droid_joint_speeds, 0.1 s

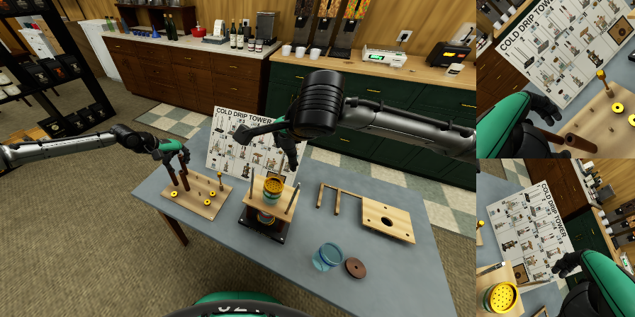R joints 79 47 -71 133 48 -103 62, 410 -121 1092, 5 -26 -96, 99 14 1, 70, tips 15 4 124, 24 89 126, 7 89 125, -10 40 62, -22 40 56. L joints 86 59 -106 94 86 -32 -1, 536 225 911, 0 0 -100, -80 60 0, 44, tips 15 -18 124, 24 -77 125, 6 -76 125, -10 -40 66, -21 -40 59. Torso joints 331. Base. Head 0 43. Camera 103 1 1389, 70 0 -72, 0 -100 0

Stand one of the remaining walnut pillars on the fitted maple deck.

[0.01, 0.46, 0.24, -0.20, 0.20, 0.33, -0.54, 0.27, 0.000, 0.000, 0.000, 0.000, 0.000, 0.000, 0.000, 0.000, 0.000, 0.000, 0.000, 0.000, 0.005, -0.010, 0.016, 0.00, 0.00, 0.00, -0.01, 0.02, 0.00, -0.02, 0.54, 0.000, 0.000, 0.000, 0.000, 0.000, 0.000, 0.000, 0.000, 0.000, 0.000, 0.000, 0.000, 0.000, 0.000, 0.000, -0.001, 0.000, 0.000, 0.00, 0.00, 0.00]
